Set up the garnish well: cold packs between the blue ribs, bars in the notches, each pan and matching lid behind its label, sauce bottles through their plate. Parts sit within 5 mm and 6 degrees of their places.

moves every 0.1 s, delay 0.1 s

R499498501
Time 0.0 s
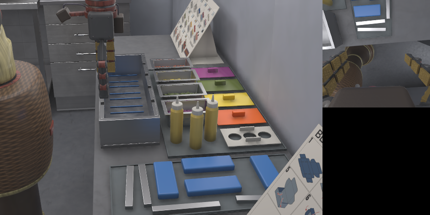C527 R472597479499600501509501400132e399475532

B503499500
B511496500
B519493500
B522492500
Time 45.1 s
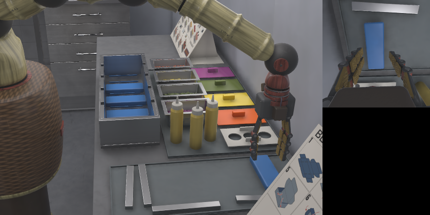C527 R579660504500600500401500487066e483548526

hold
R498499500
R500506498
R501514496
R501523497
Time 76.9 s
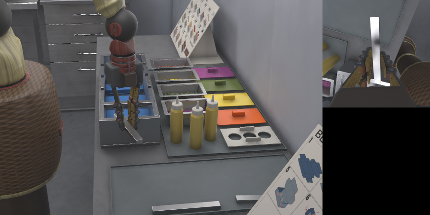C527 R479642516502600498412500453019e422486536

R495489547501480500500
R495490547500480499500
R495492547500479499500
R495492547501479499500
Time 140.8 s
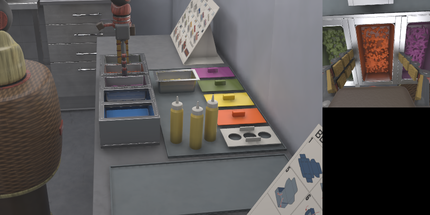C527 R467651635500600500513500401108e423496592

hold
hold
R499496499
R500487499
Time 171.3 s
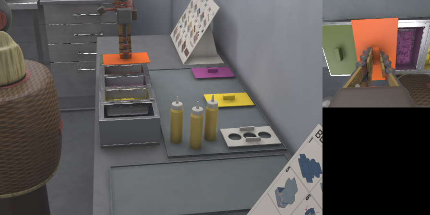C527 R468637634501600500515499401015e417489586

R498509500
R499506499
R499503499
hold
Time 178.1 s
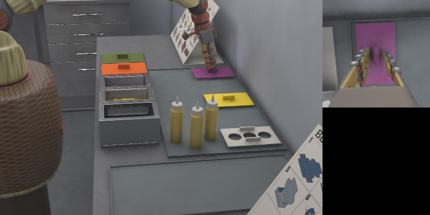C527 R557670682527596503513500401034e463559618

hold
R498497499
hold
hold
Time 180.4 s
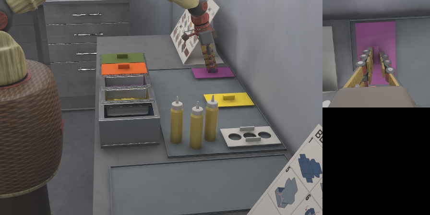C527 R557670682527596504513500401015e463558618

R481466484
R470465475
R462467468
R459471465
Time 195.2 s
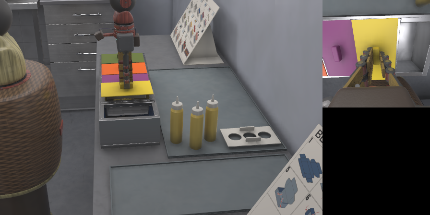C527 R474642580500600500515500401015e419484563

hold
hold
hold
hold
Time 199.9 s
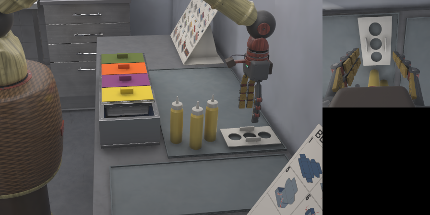C527 R574655551499600500513500401084e480533550

R499512500
hold
hold
hold
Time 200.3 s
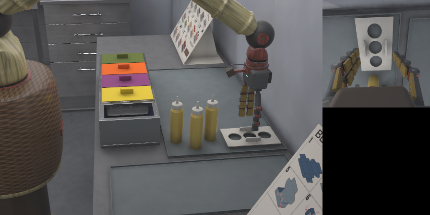C527 R574660551500600500513500401084e481538550

R499499500
hold
hold
R499498500
hold
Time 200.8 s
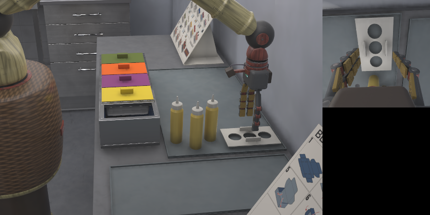C527 R575660551500600500513500401084e482538550

hold
R501507501
R503515502
R502523502
R501522501
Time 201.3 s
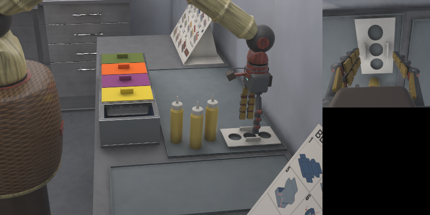C527 R576664552500600500513500401084e483541551

R499518500
R498511499
R498504499
hold
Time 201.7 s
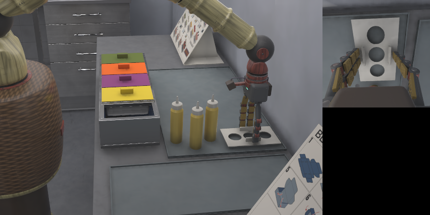C527 R576672552500600500513500401084e484547551

hold
R499499500500500500483
hold
hold
hold
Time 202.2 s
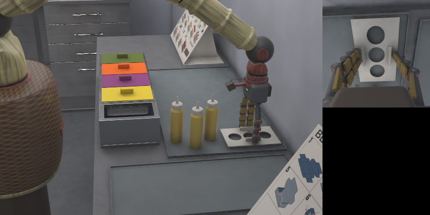C527 R576672552500600500513500401084e485547551

R498497499
hold
hold
hold
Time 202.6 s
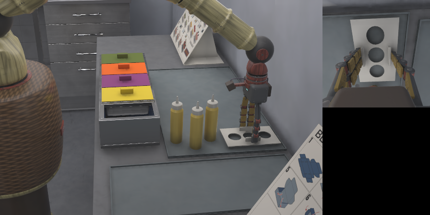C527 R576672552500600500513500401071e485547551

R499496500500500500493
R499486500500500500504
R499473500
R498456499
R497447499
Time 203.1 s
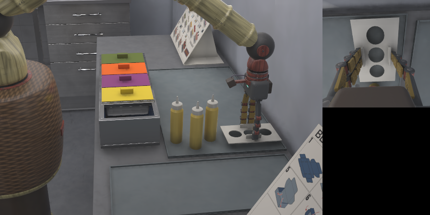C527 R576667552500600500513500401071e484544551

R498440499
R498441500
R497443500
R492448500
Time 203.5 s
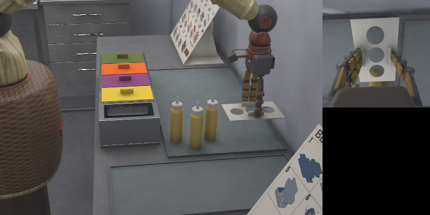C527 R576645552501600500513500401071e479531551

R479455500
R465463500
R452474501
R445483501
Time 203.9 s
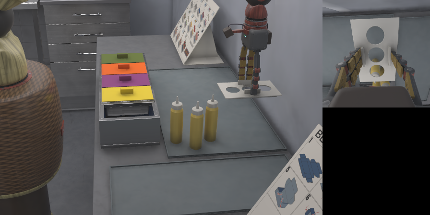C527 R569628552501600500513500401071e470516551

R442491501
R443495501
R443497501
R443498501
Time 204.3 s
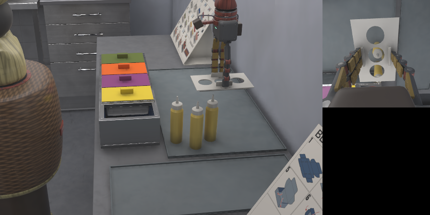C527 R547623552501600500513500401071e454500551

R442499501500499501500
R441500501
R442500501
R443501500
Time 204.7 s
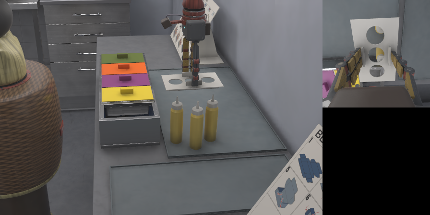C527 R524623553501600500514500401071e439489551

R443504500
R443507501
R444510501
R445513501
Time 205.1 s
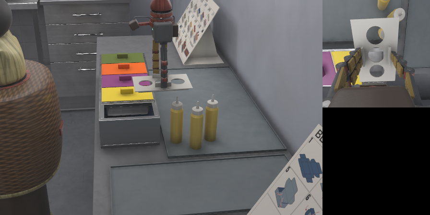C527 R501625553501600500514500401071e424483551

R450520501500499501500
R457526500
R472527500
R485524499
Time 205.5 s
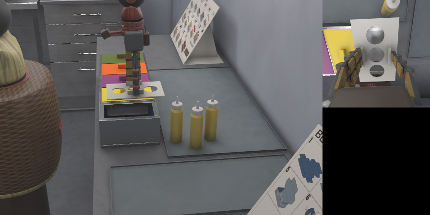C527 R481633553500600500515500401071e416481551

R494518499
R498512499
R499507499
R498505499
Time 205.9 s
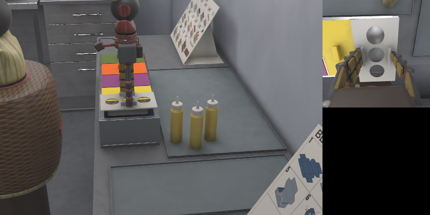C527 R477642553500600500515500401071e420484551

hold
hold
hold
hold
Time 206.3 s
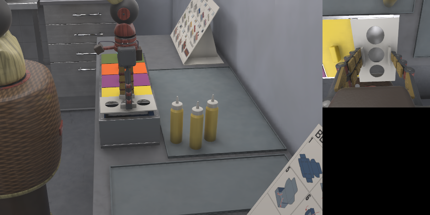C527 R477643553500600500515500401071e421485551

hold
R500498499
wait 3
R499500499
R499502499500502499500
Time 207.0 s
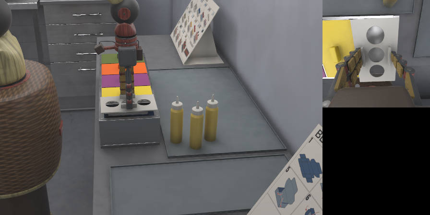C527 R477643553500600500515500401071e421485551

R499504499
R499504500
R499504500
R499504499
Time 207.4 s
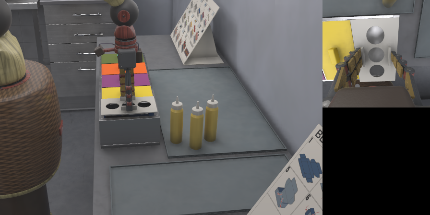C527 R477645553501600500513500401071e422486552

R498504499
R498504499
R499504499
R499505499
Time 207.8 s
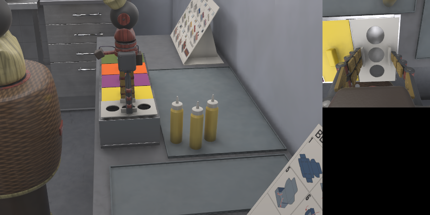C527 R477648553501600500513500401071e424487552

R499503499
hold
hold
hold
R499498499
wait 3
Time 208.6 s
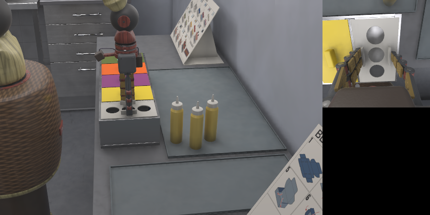C527 R477649553500600500513500401071e425488552

R499499499501500500510
hold
hold
hold
hold
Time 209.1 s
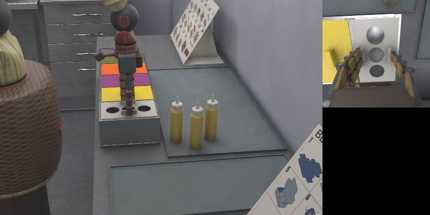C527 R477649553500600500513500401071e426488551

hold
hold
hold
R499497499
R499492499
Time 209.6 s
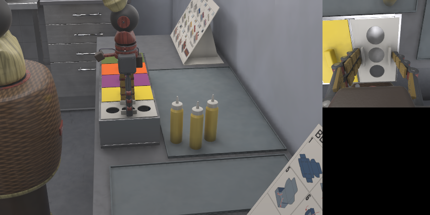C527 R477649553500600500513500401081e426488551

R499487499
R499481500
R498479500
R499485499
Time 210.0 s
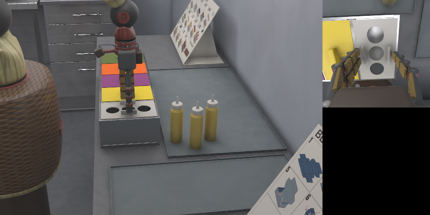C527 R477645553500600500513500401081e422486551

hold
hold
hold
R500498499500500500467
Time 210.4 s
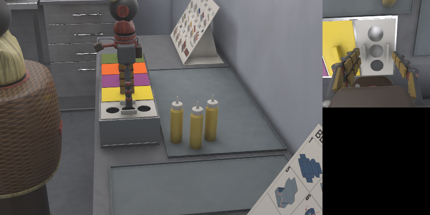C527 R477641553500600500513500401081e420484551

R506492498
R515485496
R527478494
R536475492
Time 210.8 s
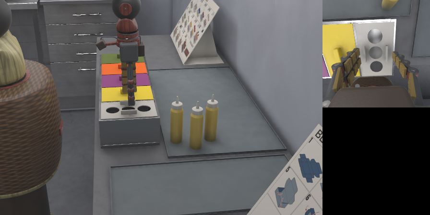C527 R480639553500600500513500401081e420483551

R542473491
R542474491
R543475491
R543478491
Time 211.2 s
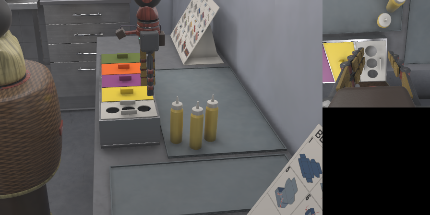C527 R496629550500600501513501401056e424483550

R539486492
R533495493499501500500
R522505495
R512510497
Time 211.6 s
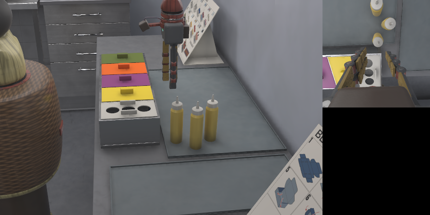C527 R512624547500600500513500401048e432486549

R503508499
R499502499
hold
hold
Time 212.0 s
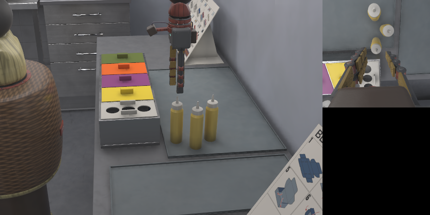C527 R516627547500600500512500401048e436488549

hold
R500510500
R499522500
R498533500
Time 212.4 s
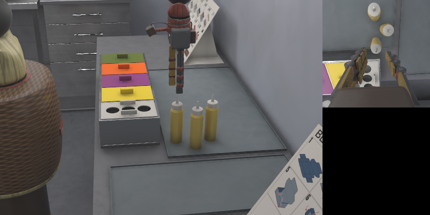C527 R516628547500600500512500401048e436489549

R499533499
R499527499
R499517499
R499507499
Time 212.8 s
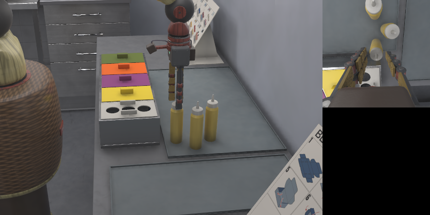C527 R516642547499600500512500401048e443495548

hold
hold
R499498500
hold
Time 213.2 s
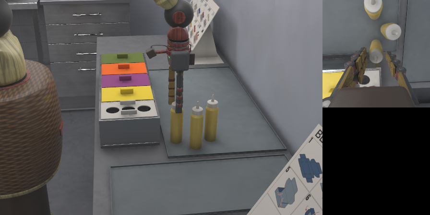C527 R516644546500600500512500401048e444496548

hold
R499498500500500500480
hold
hold
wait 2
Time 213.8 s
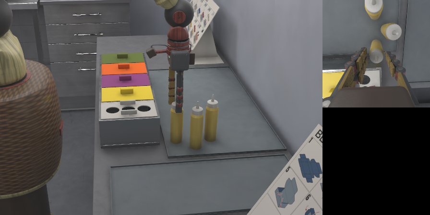C527 R516644547500600500512500401044e444496549

hold
hold
hold
R499497499500500500494
R499486499
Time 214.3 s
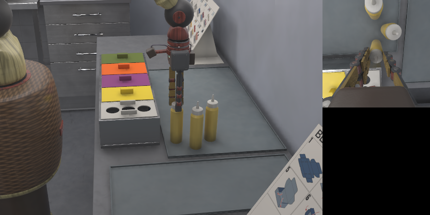C527 R516644547500600500512500401032e444496548

R498472499
R496456500
R491446500
R486442501
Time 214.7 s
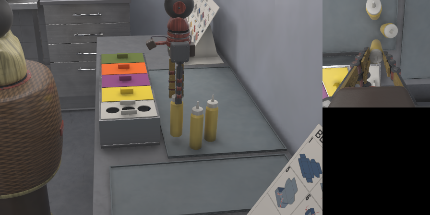C527 R515635547500600500512500401032e439491549

R480445502
R468455503
R459464504
R450474505
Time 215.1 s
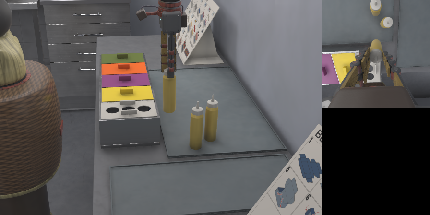C527 R508614547501600500512500401032e423481549

R445480506
R442486506
R443489506
R445494506
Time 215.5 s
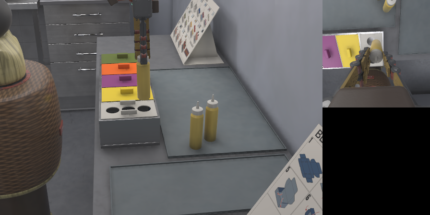C527 R487606550501600499512499401032e401474550

R450500505
R462509503
R476515501501500501500
R490516500
